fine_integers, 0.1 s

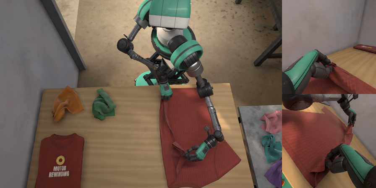R 191 267 848, 1 -1 -100, 12 99 0, 0, tips 17 45 122, 22 59 126, 5 58 125, -12 52 122, -28 53 109. L 319 664 906, 66 -35 -66, -70 -60 -38, 0, tips 17 -47 121, 21 -60 126, 4 -55 124, -12 -52 122, -28 -54 109. Base. Camera 637 665 2176, -20 -35 -92, -87 50 0
19148,26690,84807,1936,31268,-86,0,1712,4463,12170,2245,5870,12579,459,5771,12514,-1215,5183,12174,-2798,5341,10896,31923,66430,90567,-24824,13947,-12869,0,1677,-4698,12098,2051,-5991,12614,387,-5506,12404,-1225,-5246,12195,-2787,-5415,10909,0,0,0

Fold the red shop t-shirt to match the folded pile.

18220,27161,83674,1936,31236,-37,0,1900,6764,10969,2016,4054,11839,482,4920,12131,-1216,5176,12175,-2790,5337,10897,29829,67568,87939,-24333,13639,-14133,0,1892,-6837,10924,1948,-4062,11879,468,-4931,12088,-1225,-5237,12195,-2779,-5412,10910,3,2,1
